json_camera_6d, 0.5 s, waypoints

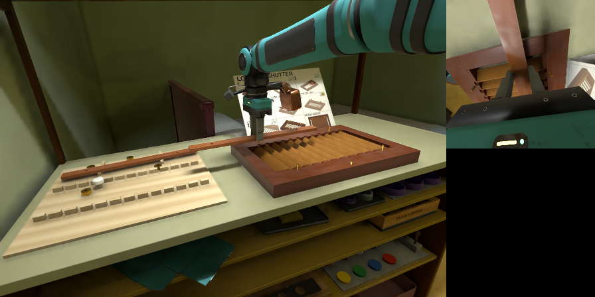R 108 -43 754, 6 93 36, -31 -33 89, 31. Base. Camera 346, -7 -93 -37
{"arm": {"position": [0.108, -0.043, 0.754], "rotation": [-0.949, 0.168, -0.266, -0.308, -0.330, 0.892], "gripper": 0.031}, "base": [0.000, 0.000, 0.000]}

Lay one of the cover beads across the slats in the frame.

{"arm": {"position": [0.254, -0.094, 0.857], "rotation": [-0.950, 0.174, -0.260, -0.305, -0.331, 0.893], "gripper": 0.000}, "base": [0.000, 0.000, 0.000]}
